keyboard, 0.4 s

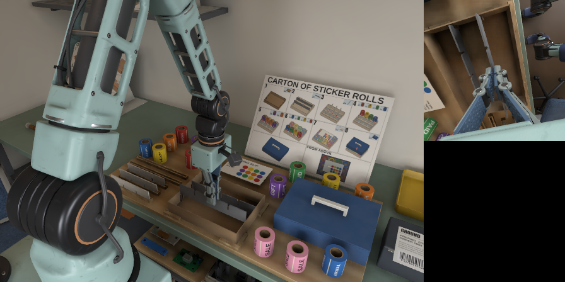R -12 577 637, -1 100 0, -55 0 -84, 2. Base. Camera 664, -1 53 85, 100 3 0

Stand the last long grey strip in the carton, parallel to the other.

> f26 s1 x2
